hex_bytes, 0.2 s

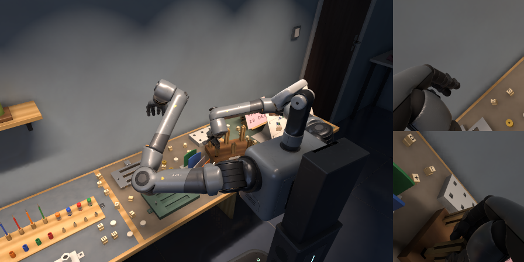R 125 898 1166, 32 94 14, -40 1 92, 16, tips 17 28 123, 25 61 125, 6 60 124, -14 43 56. L -149 678 1070, 0 100 0, 48 0 -88, 96, tips 17 13 122, 29 -106 123, 6 -107 125, -18 -107 121. Base. Camera 1012, 1 57 82, 100 -2 0

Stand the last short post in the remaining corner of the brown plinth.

81C809833800800800FDB800800800800800800800800800800800800800800800800800800000800800800800800800800800800800800800800800800
